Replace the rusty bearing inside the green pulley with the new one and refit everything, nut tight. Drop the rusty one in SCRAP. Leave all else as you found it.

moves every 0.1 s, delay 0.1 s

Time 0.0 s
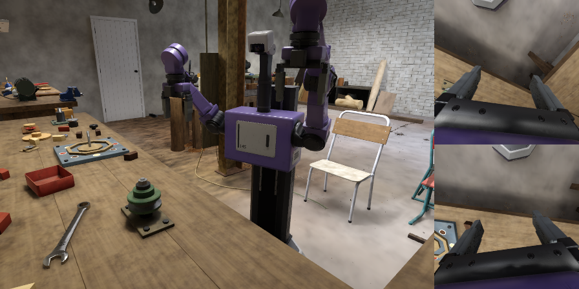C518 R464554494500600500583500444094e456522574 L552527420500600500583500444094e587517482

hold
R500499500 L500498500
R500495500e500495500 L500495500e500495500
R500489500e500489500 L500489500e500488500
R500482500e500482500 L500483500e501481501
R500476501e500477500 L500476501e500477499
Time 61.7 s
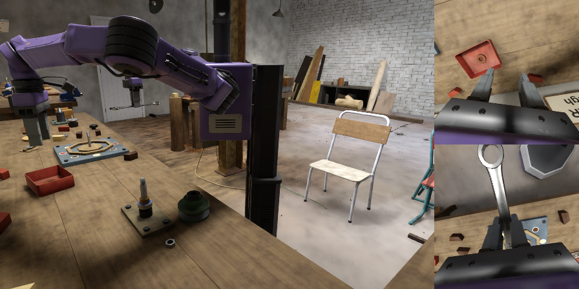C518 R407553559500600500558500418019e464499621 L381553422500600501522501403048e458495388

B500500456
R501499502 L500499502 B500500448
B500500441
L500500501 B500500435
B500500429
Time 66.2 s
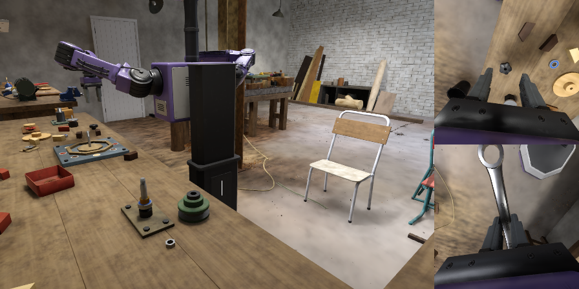C518 R463553677500600500467500405019e547499666 L333557613500600500433500426052e352497531

L462537458500504500500
L463537457500504500500
L463536457500504500500
L462535458500504500500
L463535459500503501500
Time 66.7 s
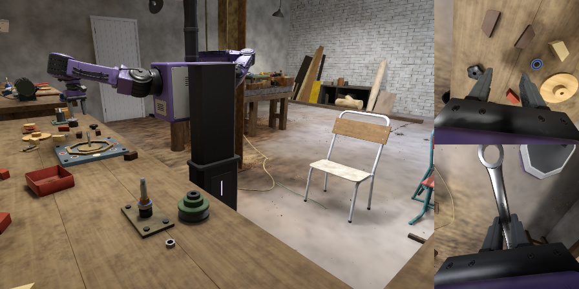C518 R463553677500600500467500405019e547499666 L317572596501600501429501430052e350508519

L468530465500503501500
L475524471
L485514482
hold
L498502498
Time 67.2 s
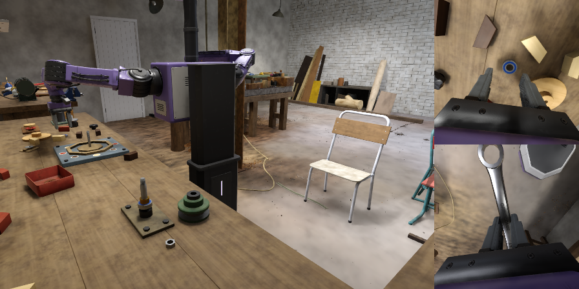C518 R463553676500600500467500405019e547499666 L305583583500600501426501432052e350513513

hold
hold
hold
L501512499
L502524498e498508502
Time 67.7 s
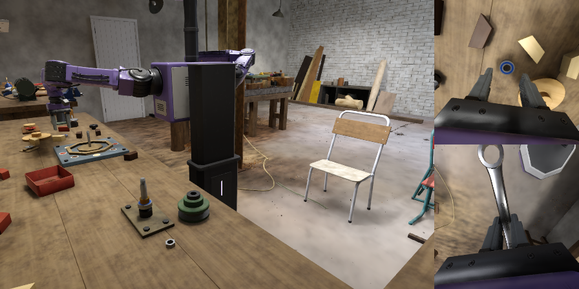C518 R463553677500600500467500405019e547499666 L304585582500600501426500432052e350513513

L502531498e498509503
L501529499e498510503
L500519500e499504503
Le499503502
hold
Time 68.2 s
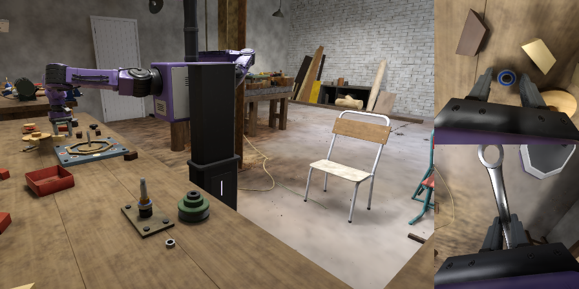C518 R463553677500600500467500405019e547499666 L304595581500600500426500432052e350516514

hold
L500500499
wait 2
L500500500500500500460
L500500500500500500460
L500500500500500500460
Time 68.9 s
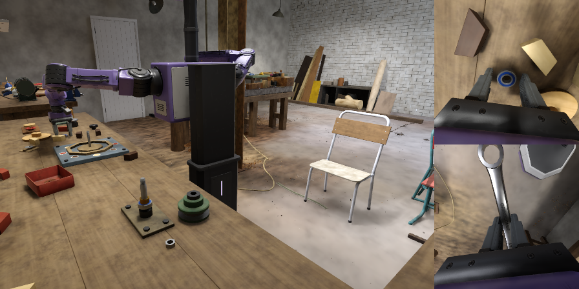C518 R463553677500600500467500405019e547499666 L304595581500600501426500432051e350517514

L500500500500500500490
L500498500500500500490
L500488500500500500490
L501476500
L503463501
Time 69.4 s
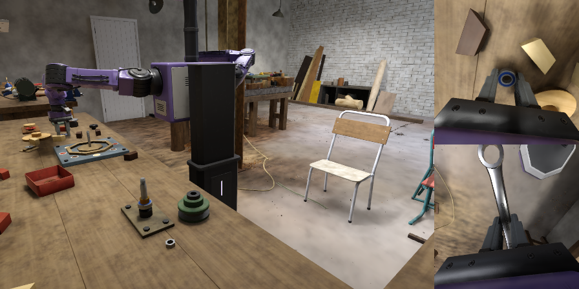C518 R463553677500600500467500405019e547499666 L304595581500600500426500432033e350516514

L507454504
L514449509
L522448514
L528450519
L532451522
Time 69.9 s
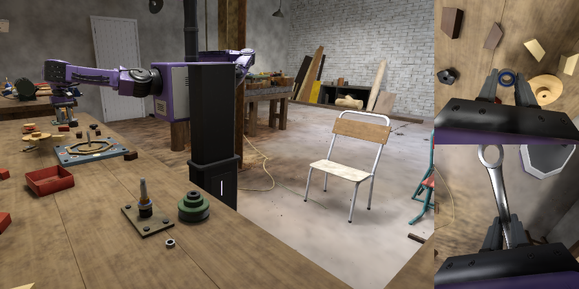C518 R463553676500600500467500405019e547499666 L308576584500600501426500432033e351512511

L534453523
L534456523e501484510
L530463519
L524472515
L514483509
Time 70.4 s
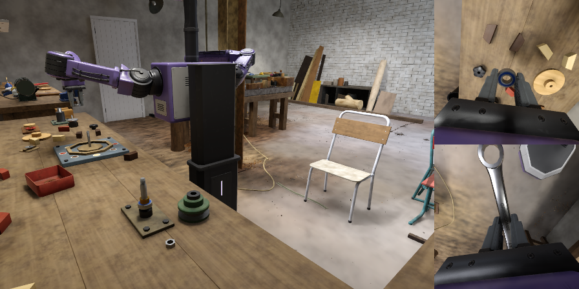C518 R463553677500600500467500405019e547499666 L322556593500600500426500432033e352505514

L507492505
hold
hold
hold
B497500500
B489500500
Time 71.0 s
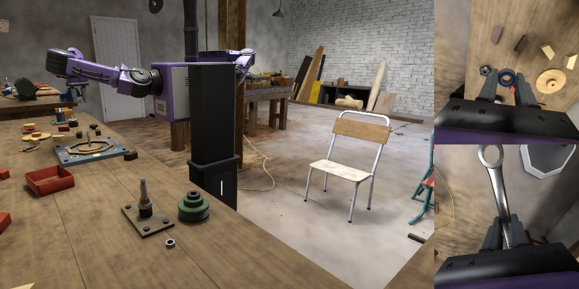C518 R463553677500600500467500405019e547499666 L325553595500600501426500432033e352503515

B477500501
B465500501
B454500501
L503497496 B446500501
B440500501
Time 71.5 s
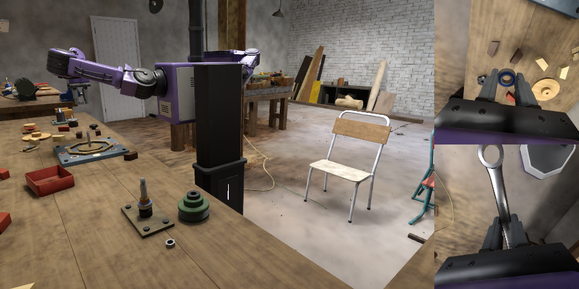C518 R471554665500600500468500405019e555499655 L333553584500600500426500432033e361503504

B437500502
B435500502
B436500502
B440500501
B446500501
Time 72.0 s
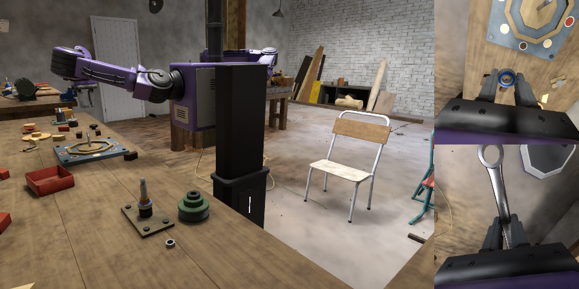C518 R491553637500600500468500405019e574499628 L353553555500600501427500432033e381503475

B454500501
B464500501
B475500501
B487500501
B497500502
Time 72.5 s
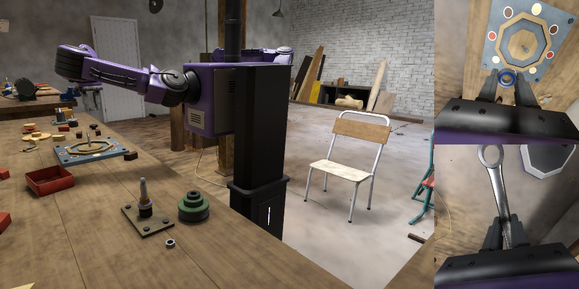C518 R504553618500600500468500405019e587499609 L367553535500600501427500432033e394503456

B501500505
B501500511
B500500517
B500500524
R500498498 L500499497 B500500529
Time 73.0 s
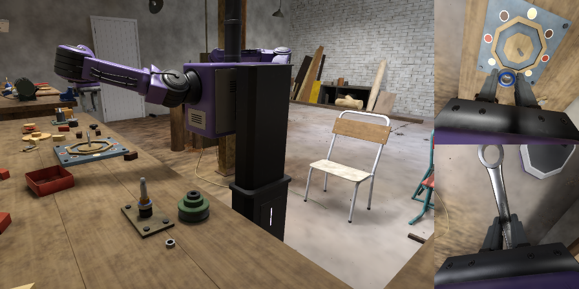C518 R500554618500600500471500404019e584499611 L366553531500600500429500429033e396503452

B500500534
B500500539
B500500545
R500499499 B500500550
L501499498 B500500554
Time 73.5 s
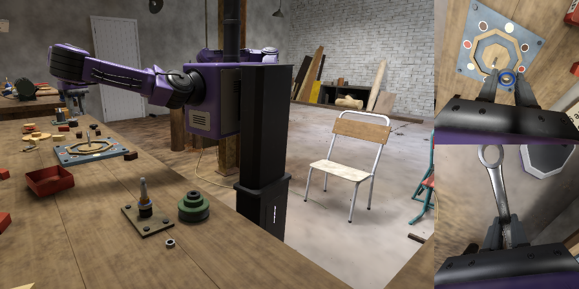C518 R484553614500600500485500401019e568499618 L362553509500600500439500420033e403503435

B500500558
B500500563
B500500567
R500499499 B500500570
B500500573
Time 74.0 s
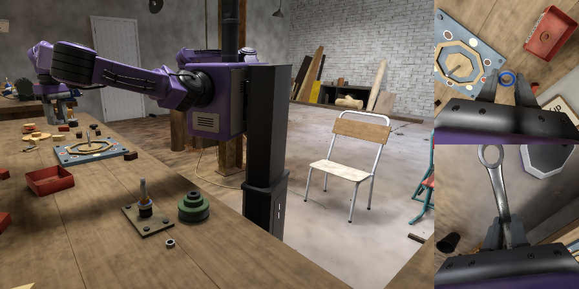C518 R458553602500600500507500400019e539499625 L363553472500600500459500409033e420503409

B500500576
L501500499 B500500579
B500500581
L501499499 B500500583
B500500584
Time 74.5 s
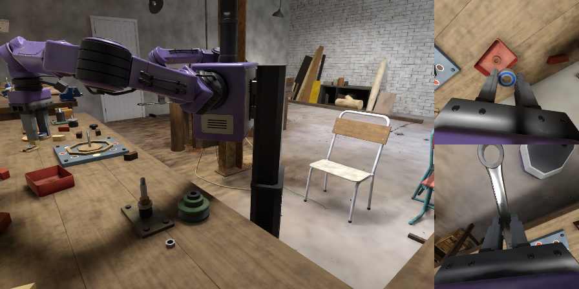C518 R432553581500600500533500405019e500499624 L375553432500600500484500401033e449504383

B500500585
B500500586
B500500586
B500500586
B500500586
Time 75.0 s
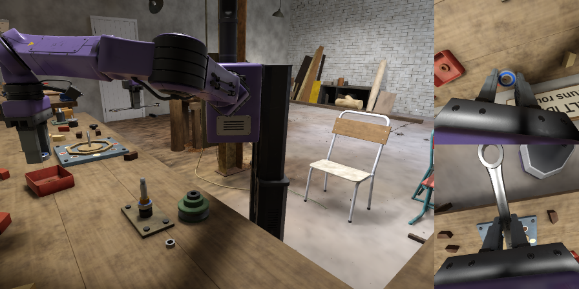C518 R410553548500600500561500421019e461499610 L402553388500600500516500401033e488504366

B500500585
B500500584
B500500582
B500500580
B500500577
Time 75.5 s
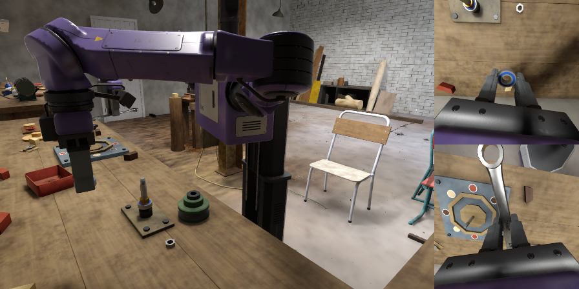C518 R398553506500600500584500446019e427499585 L446553353499600500549500413033e530504361

B500500574
B500500571
B500500567
B500500564
B500500560
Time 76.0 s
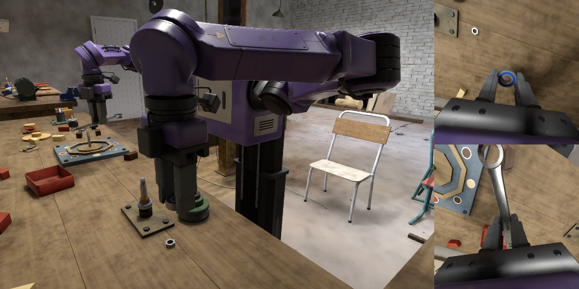C518 R400553471500600500596500472019e406499555 L488553337499600500571501429033e566504368

B500500556
L499500500 B500500550
B500500545
B500500541
B500500536
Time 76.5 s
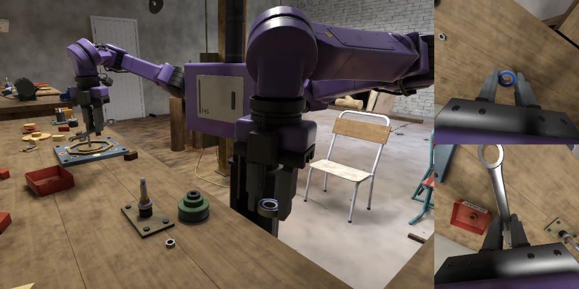C518 R406553449500600500599500490019e397499531 L518553334499600500583501444033e591503380

B500500530
R500499501 B500500525
L499499501 B500500519
B500500513
R499500502 L498499501 B500500507
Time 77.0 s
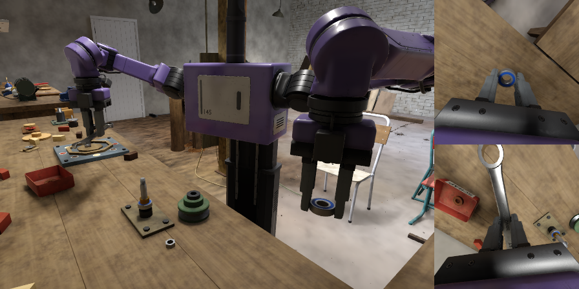C518 R413553435500600500600500502019e393499517 L538553334499600500589501455033e603503388

hold
hold
L500500500
hold
hold
